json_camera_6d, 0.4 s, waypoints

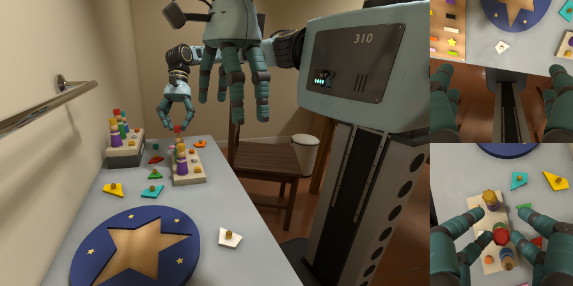R -119 -56 652, -2 99 -12, -100 -2 1, 40, tips 19 -28 131, 19 28 131, -19 19 133, -19 -19 133. L 21 -62 329, -2 92 39, -39 -37 84, 112, tips 19 66 131, 19 -66 131, -19 -66 131, -19 66 131. Base. Camera 368, 2 -92 -39
{"right": {"position": [-0.119, -0.056, 0.652], "rotation": [-0.002, -0.121, -0.993, -1.000, -0.023, 0.005], "gripper": 0.040, "thumb": [0.019, -0.028, 0.131], "index": [0.019, 0.028, 0.131], "middle": [-0.019, 0.019, 0.133], "ring": [-0.019, -0.019, 0.133]}, "left": {"position": [0.021, -0.062, 0.329], "rotation": [-0.920, 0.140, -0.365, -0.391, -0.366, 0.845], "gripper": 0.112, "thumb": [0.019, 0.066, 0.131], "index": [0.019, -0.066, 0.131], "middle": [-0.019, -0.066, 0.131], "ring": [-0.019, 0.066, 0.131]}, "base": [0.000, 0.000, 0.000]}

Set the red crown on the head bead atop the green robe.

{"right": {"position": [-0.115, -0.054, 0.653], "rotation": [-0.006, -0.123, -0.992, -1.000, -0.026, 0.009], "gripper": 0.040, "thumb": [0.019, -0.027, 0.131], "index": [0.019, 0.027, 0.131], "middle": [-0.019, 0.014, 0.132], "ring": [-0.019, -0.015, 0.132]}, "left": {"position": [0.021, -0.062, 0.329], "rotation": [-0.920, 0.139, -0.365, -0.391, -0.367, 0.844], "gripper": 0.112, "thumb": [0.019, 0.066, 0.131], "index": [0.019, -0.066, 0.131], "middle": [-0.019, -0.066, 0.131], "ring": [-0.019, 0.066, 0.131]}, "base": [0.000, 0.000, 0.000]}
